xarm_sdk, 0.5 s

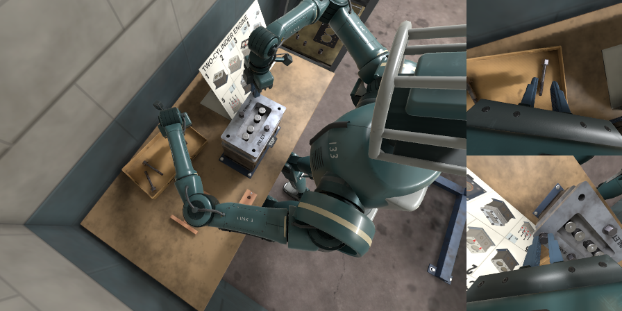R 405 -91 234, 0 1 -100, -82 57 1, 16. L 624 127 75, 25 -15 -96, -50 -87 0, 26. Base. Camera 230 339 898, 17 -27 -95, -86 -52 -1
right.set_servo_cartesian([404.8, -90.7, 234.4, 179.7, 0.5, -124.7])
right.set_gripper_position(124)
left.set_servo_cartesian([624.1, 127.0, 75.2, 179.8, -17.0, -29.9])
left.set_gripper_position(204)
base.move(0.0, 0.0, 0.0)

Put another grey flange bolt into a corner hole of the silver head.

right.set_servo_cartesian([404.0, -91.6, 225.6, 179.8, 0.1, -126.4])
right.set_gripper_position(0)
left.set_servo_cartesian([623.9, 126.7, 75.4, 179.8, -17.0, -29.9])
base.move(-0.2, 0.0, 0.0)
